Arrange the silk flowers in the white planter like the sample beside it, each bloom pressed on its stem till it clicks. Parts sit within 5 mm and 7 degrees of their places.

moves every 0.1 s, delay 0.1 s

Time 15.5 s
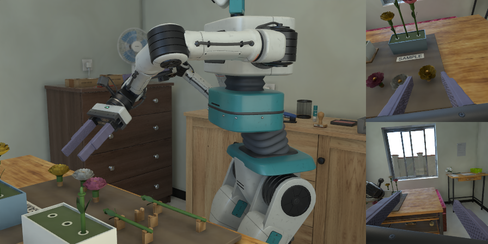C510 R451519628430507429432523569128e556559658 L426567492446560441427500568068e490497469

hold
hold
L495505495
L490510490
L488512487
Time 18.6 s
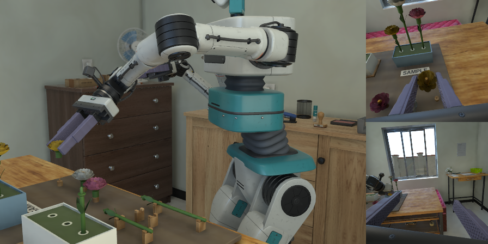C510 R451519628430507429431523569128e556559658 L420556478445560442427500568044e495492460

L522482446e539485459
L523485445e544488461
L524486444
L524486444
L524486444
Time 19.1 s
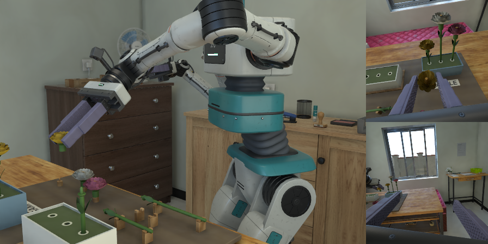C510 R451519628430507429431523569128e555559658 L433547448445560442427500569044e517484438

L523486444e552502477
L523486445e552502482
L524487445e552506486
L524488444e550510490
L524488444
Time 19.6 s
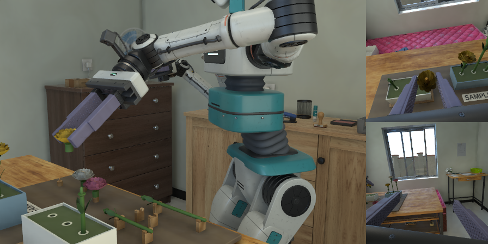C510 R451519628430507429431523569128e556559658 L445539418445561442427500568044e546486426

L524491444
L522494446
L518497457
L513499470
L507500484
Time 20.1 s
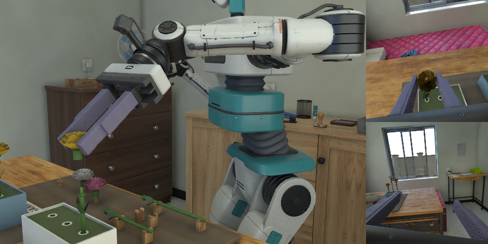C510 R451519628430507429431523569128e556559658 L457536390445561442427500569044e569493424

hold
hold
hold
hold
L500509501
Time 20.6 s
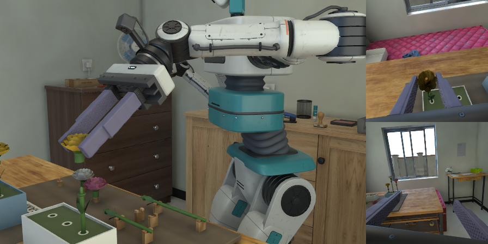C510 R451519628430507429432523569128e556559658 L457536388446560442427500568044e569494424

L500518501
L500520501
L500516500
L500511500
L500508500
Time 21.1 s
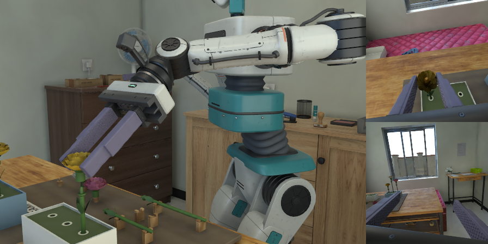C510 R451519628430507429432523569128e556559658 L457544389446560442427500568047e569494424

L500506500
L500504500
L500504500
L500504500
L500503500500500500504
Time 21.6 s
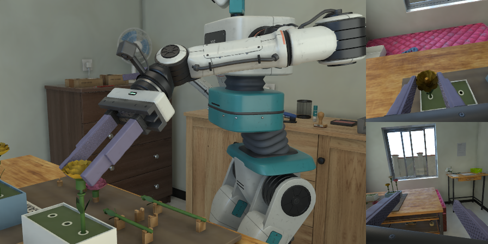C510 R451519628430507429432523569128e556559658 L457547389446560442427500568050e568495424

hold
hold
L500500500500500500504
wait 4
L500502500
L501507500501500500500
L501511500502500499500
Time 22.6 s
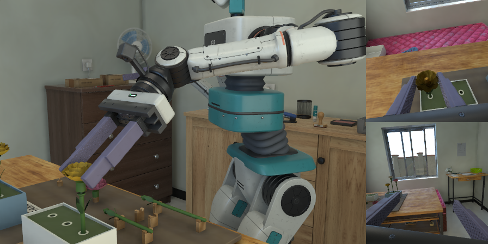C510 R451519628430507429432523569128e556559658 L457548389446560442427500568051e568495424

L502516500503500498500
L502523500504499498500
L503528500505499497500
L505532500506499496500
L505532500505499496504
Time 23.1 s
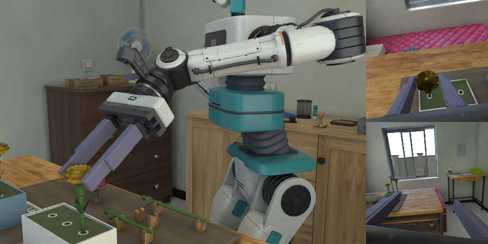C510 R451519629430507429431523569128e556558658 L457549389445560442427499568052e567494424

L506532499
hold
hold
hold
hold
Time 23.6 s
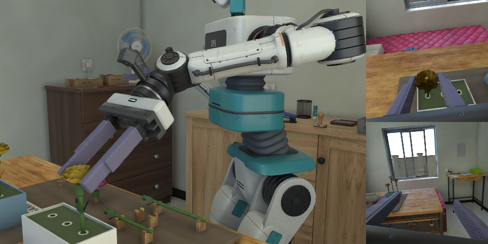C510 R451519629430506429432523569128e556559658 L456549389444560443427497568052e567495424

L507522497503499494500
L506514496501500495500
L504506495499500496500
L503499495498500497500
L503495495
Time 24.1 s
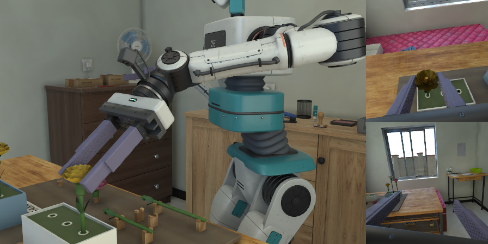C510 R451519629430507429432523569128e556559658 L457549390444561444428497569051e568495424

L503492496497499499500
hold
hold
hold
L503502496498499498509
L503505496
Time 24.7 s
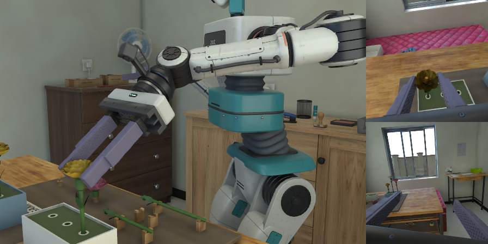C510 R451519628430507429432523569128e556559658 L457547389444560443428497569051e569495424

L503505497
L502504497498499498516
hold
hold
hold
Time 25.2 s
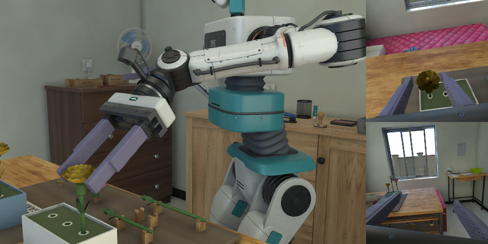C510 R451519628430507429431523569128e556559658 L457549388445560442427499568068e568495424

hold
hold
hold
L502499501
L503499502500500500476
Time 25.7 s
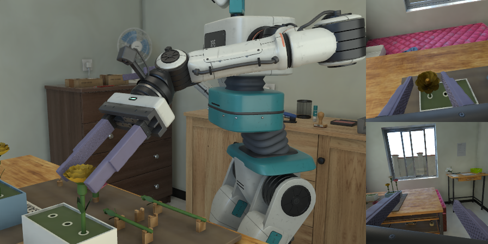C510 R451519628430507429432523569128e556559658 L457549388445560442427500568068e568495424

hold
hold
hold
hold
hold
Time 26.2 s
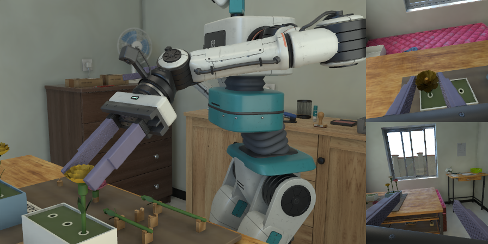C510 R451519628430507429432523569128e556559658 L458548389445560442427500568052e569495424

hold
L500500500500500500492
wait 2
L499500499
L498500498
L499501498
L499502499500500500509
L500501499
hold
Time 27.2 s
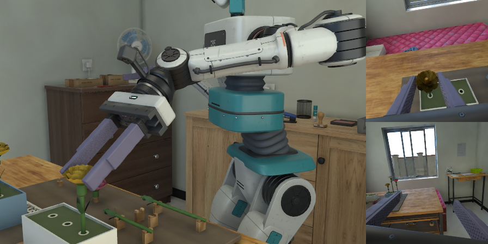C510 R451519628430507429432523569128e556559658 L458548389446561442427500568051e568495424

hold
L500500499500500500517
hold
hold
hold
L508490509
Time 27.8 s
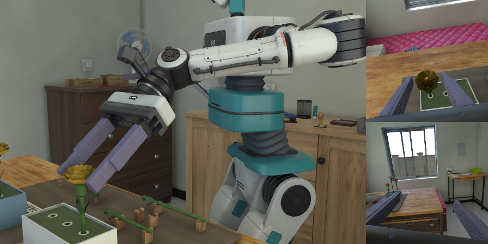C510 R451519628430507429432523569128e556559658 L458549388446561442427500568069e568495424

L517482520499501499496
L522480529499505493500
L521487532499509486489
L513499529499514479500
L506511523499517474494
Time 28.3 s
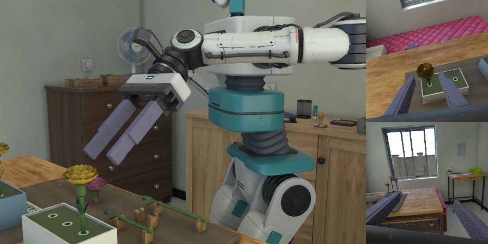C510 R451519628430507429432523569128e556559658 L466541399448565445432508573058e576496425

L501516519499517472500
L500518517499517472493e467483498
L500517516498518472500e466480499
L501516515498518473494
L502516515498517473500
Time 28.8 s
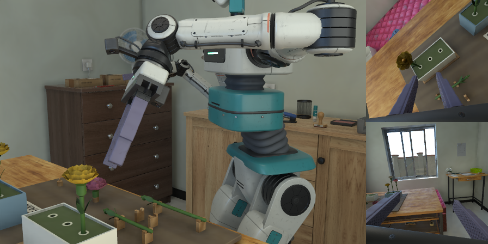C510 R451519628430507429432523569128e556558658 L468549410470585456471536589045e561489424

L502516516499517473493
L502516515499517472500
L502515514498517473494
L501514514498517473500
L501514513498517473495e455494518
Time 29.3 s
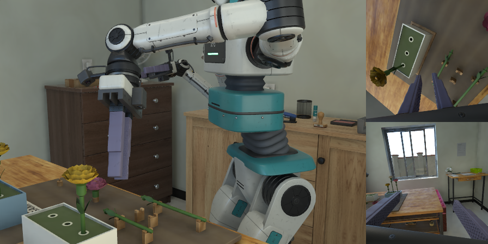C510 R451519628430507429432523569128e556558658 L469558419505590457526541588026e534483430

L501517512499517473500
L502519510499517475500
L502521506499514479500
L502520502499510485500
L501513500499505492500
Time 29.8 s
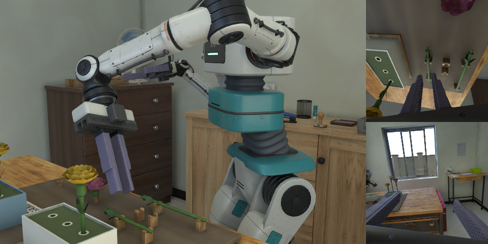C510 R451519628430507429432523569128e556558658 L470567423530581450563523574021e517484438

hold
hold
hold
L502507496
L505513491
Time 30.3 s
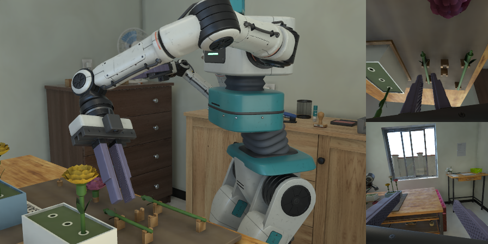C510 R451519628430507429432523569128e556558658 L470570423533578447567519571021e514487440

L507516489
L506514490
L506513492
L505510493
L503506496
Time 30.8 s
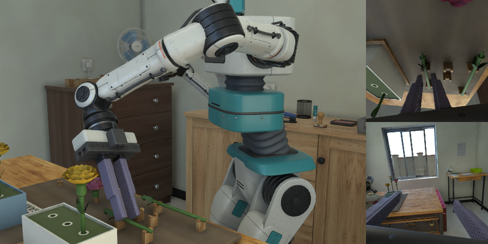C510 R451519628430507429432523569128e556559658 L473578418533578448567519571021e516490438

hold
L500500500
L500500500500500500480
hold
L500500500
hold
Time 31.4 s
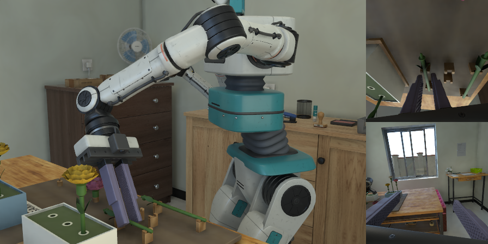C510 R451519628430507429432523569128e556559658 L474579418533578448567519571016e516491438

hold
hold
hold
hold
L499486500500499502500
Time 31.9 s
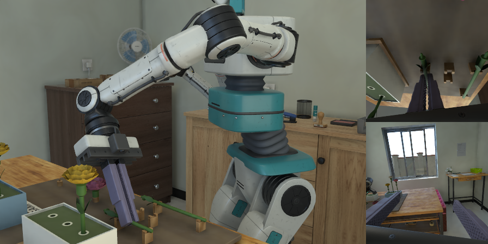C510 R451519628430507429432523569128e556559658 L474579418533578448567519571006e516491438

L496473500499496505500
L491472501497490512500
L487479502495484518500
L484485502495481521500
L483488502495480522500e506492498
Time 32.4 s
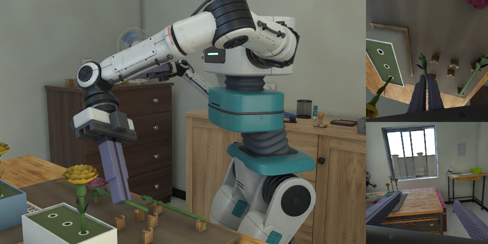C510 R451519628430507429432523569128e556559658 L468567418524583449543538582006e521485435

L483489502494480523500
L483488502494480523500
L483488501494481523500
L484489501494481523500
L484488501494480523500
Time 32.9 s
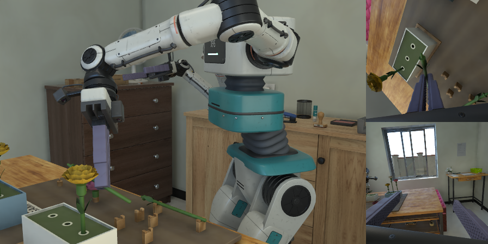C510 R451519628430507429432523569128e556559658 L460561419508584446497554584006e523483435

L484487501495480522500
L484487501495481522500
L484488501494481523500
L484488500494480523500
L485487499494480523500
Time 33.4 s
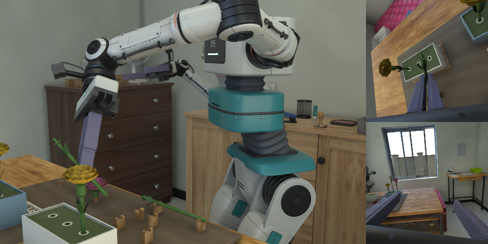C510 R451519628430507429432523569128e556559658 L451554420493578438440547565006e523483435

L486488498494480522500
L486489495494480522500e490500506
L487490490494480523500e492500505
L489492484494481523500e494503503
L492497475495482522500
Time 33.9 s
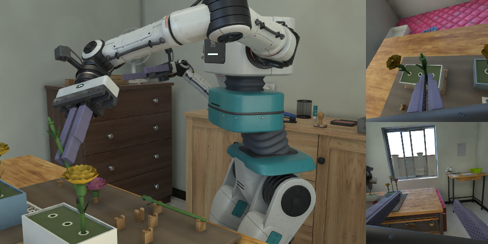C510 R451519628430507429432523569128e556559658 L444548417488568427409522535006e519483437

L494503469495484519500
L497510476496489513500
L499515489498494507500
L500511497
hold
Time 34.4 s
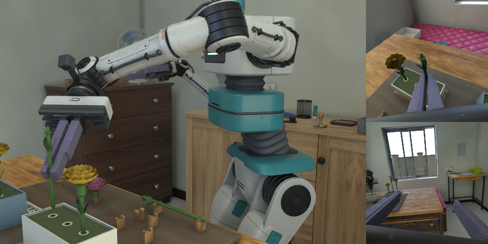C510 R451519628430507429432523569128e556558658 L442552406489560421401500514006e517488437

hold
L500500500
hold
L500502499500498500500
L500504499500497500500
L500505500500498500500
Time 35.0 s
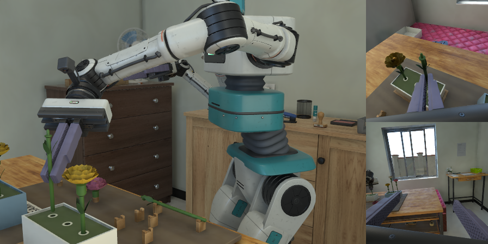C510 R451519628430507429432523569128e556558658 L442553405490560421401500512006e517489438

L500504500
L500504500
L500505500
L500506500
L500506500
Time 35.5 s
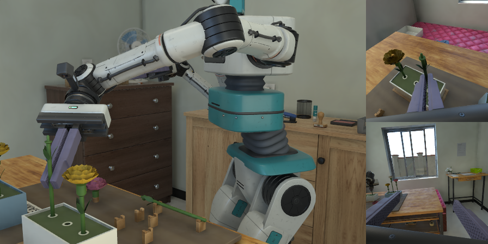C510 R451519628430507429432523569128e556558658 L442556405491560420401500511006e516490438

L500505500
L500504500
L500504500
L500505500
L500505500
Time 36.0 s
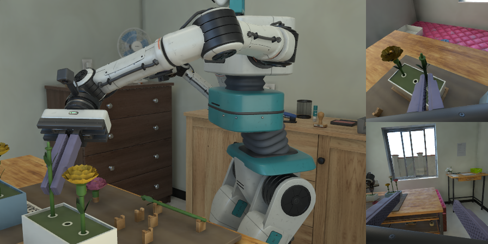C510 R451519628430507429432523569128e556558658 L442559405491560420401500511006e515492439

L500505500
L500505500
L500505500
L500505501
L500505501
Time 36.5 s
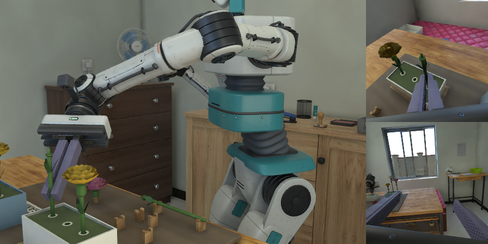C510 R451519628430507429432523569128e556558658 L442561405491560420401500511006e515493439

hold
hold
hold
L500500500500500500515
hold
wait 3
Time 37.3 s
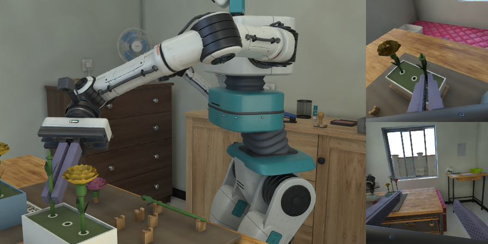C510 R451519628430507429432523569128e556558658 L442562405491560420401500511014e514493439

hold
hold
hold
hold
hold
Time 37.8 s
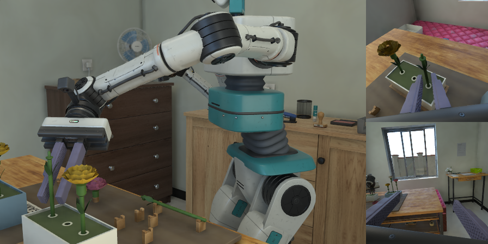C510 R451519628430507429432523569128e556558658 L442562405491560420401500511021e514493439

L501492510
L503484522500500500503
L505478535500502500500e499485502
L507479545500504500513
L510489550500510500500
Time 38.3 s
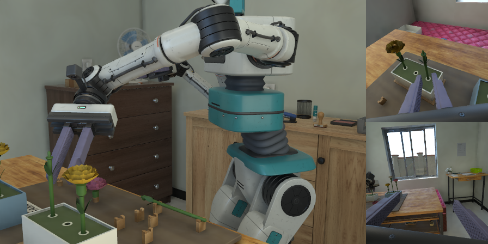C510 R451519628430507429432523569128e556559658 L444554420488560421401499515034e514488439

L513501553500516499512
L516508553500519499500
L516511554500520500512e502500499
L516512554500521500500e498500502
L515512555500521499510
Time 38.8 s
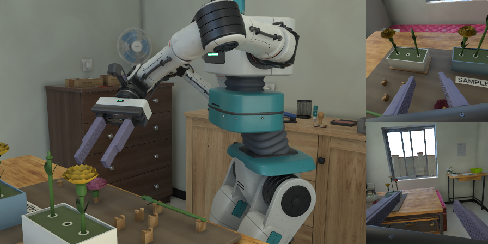C510 R451519628430507429432523569128e556559658 L451557446464559428410500544058e516488438

L513516551501520499500
L508520543501518500500
L500522521500511500500
L493520500
L494512493
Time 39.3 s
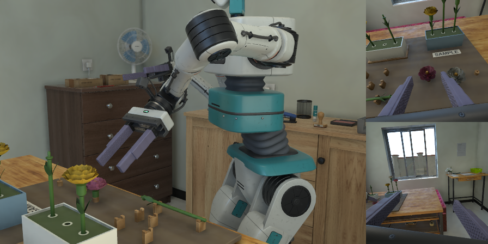C510 R451519628430507429432523569128e555559658 L454567465445559441427500568068e512493441

L498504497
hold
L500500500
L499501499
L495505495
L491510490e501500499
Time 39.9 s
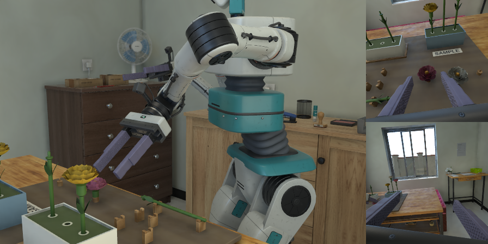C510 R451519628430507429432523569128e556559658 L453569464445560441427500568068e513494440

L488513488
L488512488
L490511489
L492509491
L496506495
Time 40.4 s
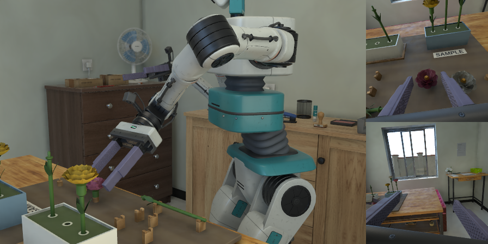C510 R451519628430507429432523569128e556559658 L448574458445560441427500568068e513495440

L499502498
hold
L500499500500500500477
hold
hold
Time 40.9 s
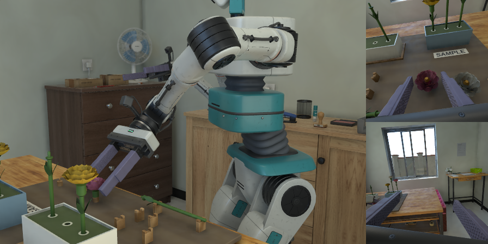C510 R451519628430507429432523569128e556559658 L447576457445560441427500568068e513496440

hold
hold
hold
hold
L500500500500500500497
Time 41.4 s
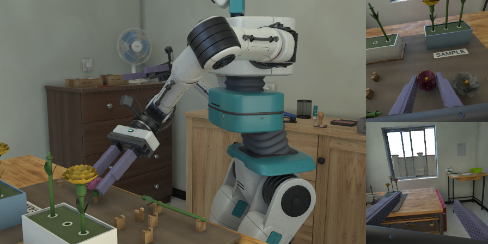C510 R451519628430507429432523569128e556559658 L447576457445560441427500568045e513496440

hold
hold
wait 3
L500498500
L500485500
L500470499
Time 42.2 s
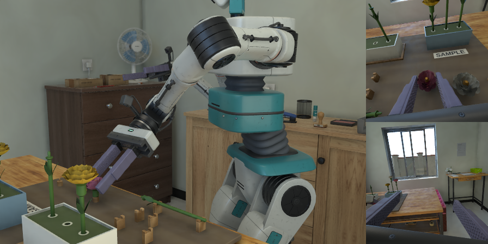C510 R451519628430507429432523569128e556559658 L447575457445560441427500568044e513496440

L500455493
L498446486e524471488
L497447474e533472485
L496452464e538482484
L495456457e540488485
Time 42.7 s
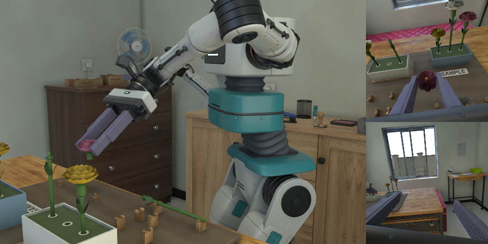C510 R451519628430507429432523569128e555559658 L446549448445560442427500568044e525484434

L494458454
L494461452
L494464450
L494473447
L494483446e519502496
